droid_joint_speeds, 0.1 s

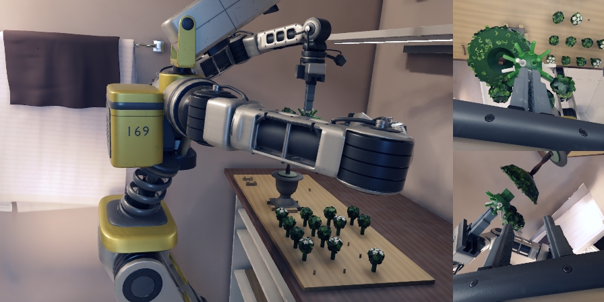R joints 86 65 -91 112 -17 45 37, 395 -82 1063, -4 98 -22, -50 -21 -84, 42. L joints 118 24 -91 88 -65 100 49, 427 74 1122, 0 0 -100, -31 -95 0, 4. Torso joints 387. Base. Camera -163 -886 1255, 33 91 -25, 94 -33 6

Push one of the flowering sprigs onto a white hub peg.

[0.23, 0.09, -0.30, -0.21, -0.42, 0.31, 0.65, 0.62, -0.06, 0.00, 0.09, 0.00, -0.05, 0.06, -0.58, 1.00, 0.000, 0.000, 0.000, 0.00]
